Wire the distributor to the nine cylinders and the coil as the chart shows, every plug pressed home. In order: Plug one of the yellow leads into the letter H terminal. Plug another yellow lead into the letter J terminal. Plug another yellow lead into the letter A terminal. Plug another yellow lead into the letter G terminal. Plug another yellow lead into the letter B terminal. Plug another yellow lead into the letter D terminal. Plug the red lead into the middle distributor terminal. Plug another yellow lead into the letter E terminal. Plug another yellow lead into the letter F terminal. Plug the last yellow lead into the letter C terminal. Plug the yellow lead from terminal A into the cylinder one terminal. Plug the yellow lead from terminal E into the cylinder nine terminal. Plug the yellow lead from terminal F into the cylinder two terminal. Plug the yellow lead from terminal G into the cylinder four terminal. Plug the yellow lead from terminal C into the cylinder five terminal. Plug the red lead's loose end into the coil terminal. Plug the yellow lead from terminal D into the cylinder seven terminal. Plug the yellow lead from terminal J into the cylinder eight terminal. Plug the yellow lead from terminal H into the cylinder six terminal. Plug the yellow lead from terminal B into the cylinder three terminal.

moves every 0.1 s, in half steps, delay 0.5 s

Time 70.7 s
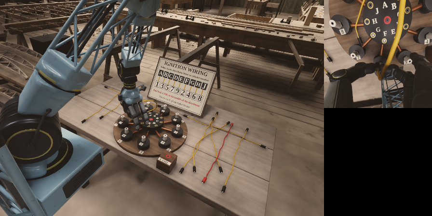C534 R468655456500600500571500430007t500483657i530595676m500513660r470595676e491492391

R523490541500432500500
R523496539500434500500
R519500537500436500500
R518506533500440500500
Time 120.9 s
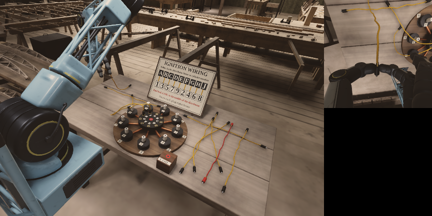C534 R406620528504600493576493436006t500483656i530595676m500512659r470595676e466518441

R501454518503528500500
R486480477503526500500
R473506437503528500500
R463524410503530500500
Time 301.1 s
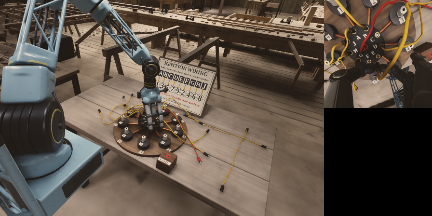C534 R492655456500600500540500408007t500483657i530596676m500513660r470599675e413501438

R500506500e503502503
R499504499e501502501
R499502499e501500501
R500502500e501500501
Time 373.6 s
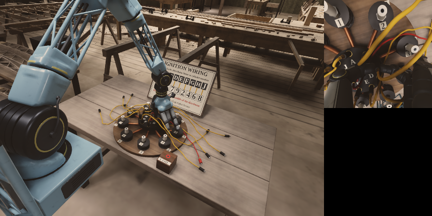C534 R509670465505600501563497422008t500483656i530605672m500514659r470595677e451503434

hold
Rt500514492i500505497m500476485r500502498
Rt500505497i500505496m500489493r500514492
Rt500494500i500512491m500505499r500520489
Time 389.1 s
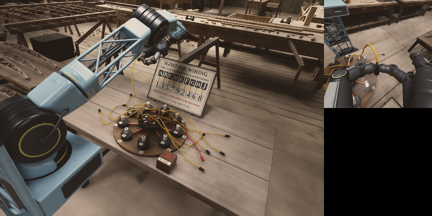C534 R480605520422555470462497593006t500482657i530594676m500511659r470600675e489538438

R567548474499536528500
R574538473501534527500
R574534473501532524500
R570532474501528521500
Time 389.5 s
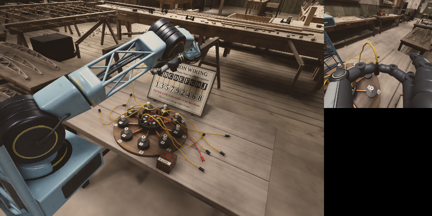C534 R491616516407535491490498599005t500482657i530594676m500511659r470600675e505547428

R553540480504524518500
R533558488503520514500
R516572493503514511500
R506578497501510507500
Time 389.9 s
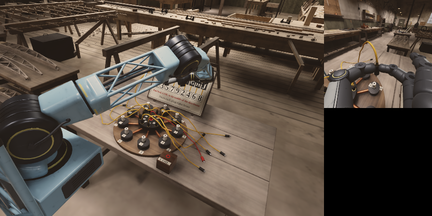C534 R504624512402517513513499599005t500482657i530594676m500511659r470600675e519557416

R501578499501506504500
R500570500
R500560500
R500548500
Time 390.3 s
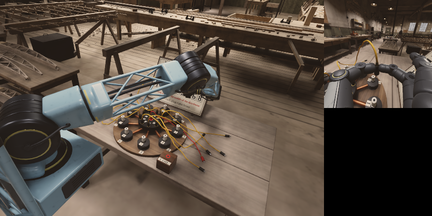C534 R516635508405503532532500595005t500482657i530594676m500511659r470600675e527568406

R500536500
R499524501
R499516501
R499510499
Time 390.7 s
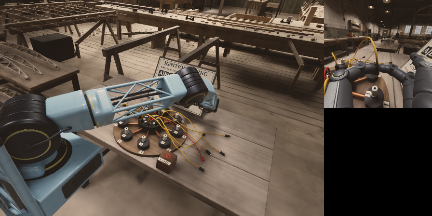C534 R517651508406499535535500594005t500482657i530594676m500511659r470600675e528581406

R499506499
R500504500
hold
hold
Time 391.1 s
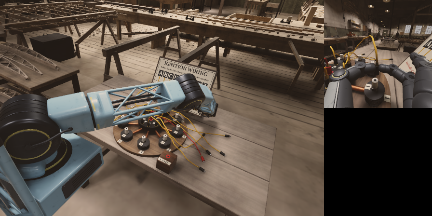C534 R517658508406500535535500594005t500482657i530594676m500511659r470600675e527589408

hold
R496504499
R493508498
R493510498
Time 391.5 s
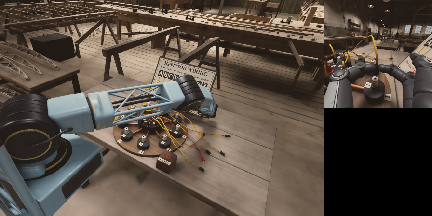C534 R517660508406500535535500594005t500482657i530594676m500511659r470600675e527590408

R496510499
R497510500
R499508499
R499510499
R500510500
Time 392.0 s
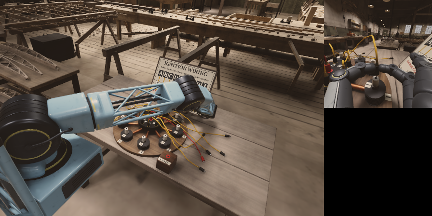C534 R516661508406500535535500594005t500482657i530594676m500511659r470600675e527590408

R500514500
R500516500
R500516500
R500514500
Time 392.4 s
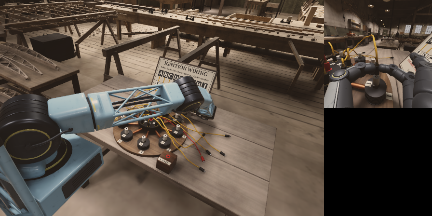C534 R515663507406500535535500594005t500482657i530594676m500511659r470600675e527592408

R500510500
hold
hold
R500504500
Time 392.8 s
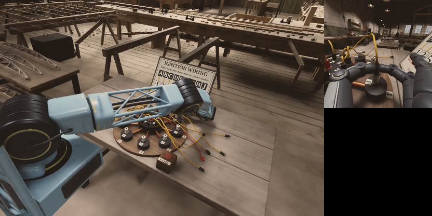C534 R515665507406500535535500594005t500482657i530594676m500511659r470600675e526594409

R500500500
R500498500
hold
hold
Rt500509495m500486492r500499500
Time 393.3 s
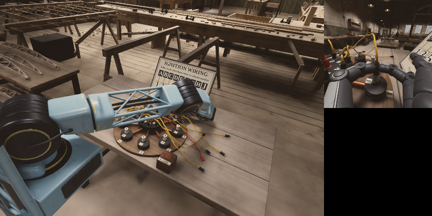C534 R515665507406500535535500594005t500482657i530594676m500511659r470600675e526595409

Rt500501500m500499500r500499500
Rt500499500m500499500r500501500
Rm500500499r500501500
Rt500499499m500500499
Rt500499499
Rt500495499i500502499m500504499r500501499
Rt500492501i500515492m500511500r500512492
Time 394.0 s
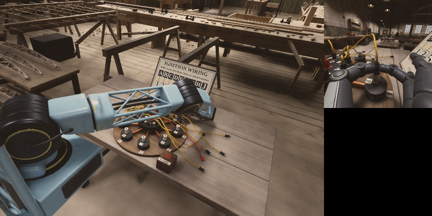C534 R515665507406500535535500594007t500481658i530594676m500512660r470599675e526594409

Rt500492500i500517491m500512500r500519488
Rt500497501i500517490m500507501r500519487
Rt500501500i500515489m500501500r500514490
Ri500513490m500499500r500508493
R506498497t500503500i500510492m500499500
R514494495i500506495r500503497
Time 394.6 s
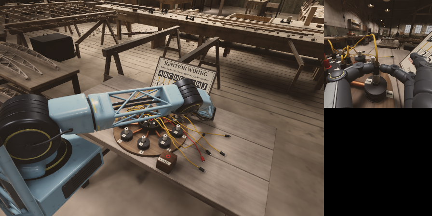C534 R515665507406500535535500594016t500477657i530598675m500516659r470602673e526594409

R526488489
R540482484
R554472478r500505496
R565462476i500501500
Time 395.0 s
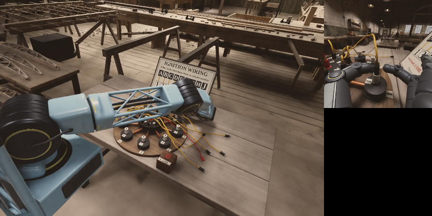C534 R515665507406500535535500594026t500474657i530618662m500523660r470622659e526594409

R570456474r500503497
R571454473
R554454478
R524456491
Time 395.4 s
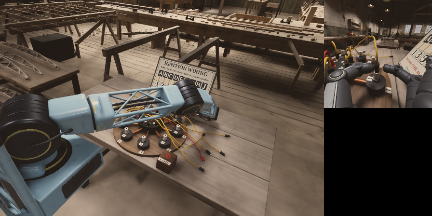C534 R521662505406500535535500594023t500476657i530624657m500522660r470621660e527594407

R503452497
R499446499500500500500
R503440492499500496500
R506440483497502491500
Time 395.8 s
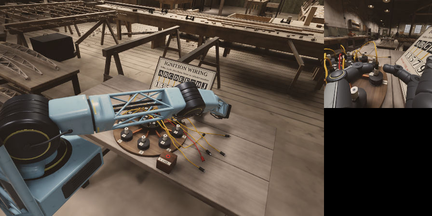C534 R535654500406500535535500594023t500476658i530625657m500522660r470625657e528596405

R509448475495502483500
R515460463493502476500
R522476451491504467500
R526492441487504463500
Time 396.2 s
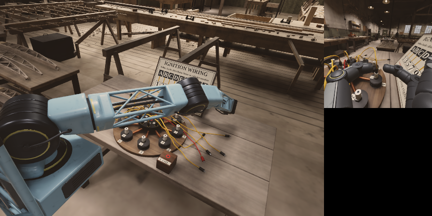C534 R539643498406500535535500594023t500476658i530625657m500522660r470625656e530589403

R528504434487504460500e486390469
R529518433485504459500
R531526428485504459500
R531532426485504459500
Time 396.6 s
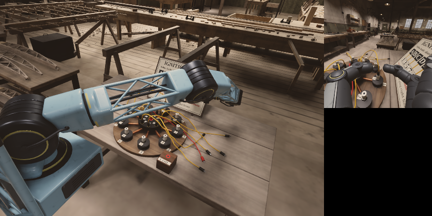C534 R540634494407509536537500593023t500476658i530625657m500522660r470625656e532569396

R531536428484506457500
R530540430482506459500
R530542430484504460500
R531546428484504460500
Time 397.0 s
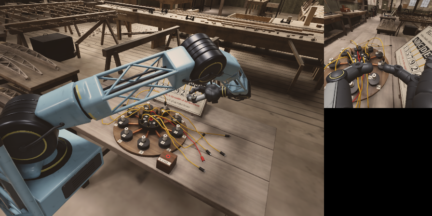C534 R547634480416540538540498592023t500476658i530625657m500522660r470625656e530546388

R530546430482506459500
R528546431481506460500
R528548434482506461500
R528550437482506461500
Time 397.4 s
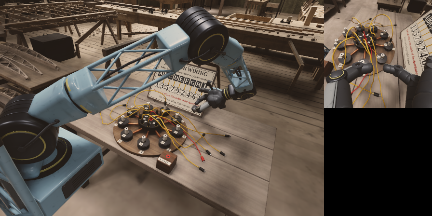C534 R553643464433566535543496590023t500476658i530625657m500522660r470625656e525529383

R525548440482506461500
R521544447484506463500
R518540455484506466500
R516538459484506469500
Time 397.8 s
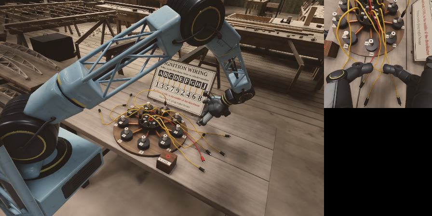C534 R560654449456585528545494589023t500476658i530625657m500522660r470625656e519517381

R513532471486506474500
R510526476489504477500
R506522483490504484500
R502516493494502491500
